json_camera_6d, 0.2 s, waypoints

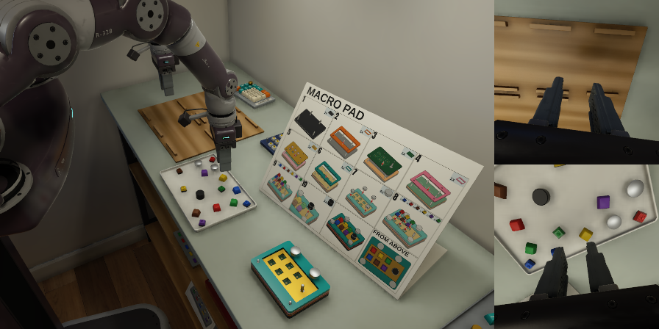R -60 -6 978, 0 79 62, -24 -60 77, 28. L -253 -240 1201, 0 78 62, -41 -57 72, 36. Base. Camera 683, -1 -78 -63
{"right": {"position": [-0.060, -0.006, 0.978], "rotation": [-0.972, 0.148, -0.184, -0.236, -0.597, 0.767], "gripper": 0.028}, "left": {"position": [-0.253, -0.240, 1.201], "rotation": [-0.913, 0.257, -0.318, -0.409, -0.566, 0.716], "gripper": 0.036}, "base": [0.000, 0.000, 0.000]}

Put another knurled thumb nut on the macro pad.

{"right": {"position": [-0.093, -0.012, 1.042], "rotation": [-0.643, 0.475, -0.601, -0.766, -0.396, 0.506], "gripper": 0.028}, "left": {"position": [-0.253, -0.240, 1.201], "rotation": [-0.915, 0.255, -0.312, -0.403, -0.565, 0.720], "gripper": 0.036}, "base": [0.000, 0.000, 0.001]}
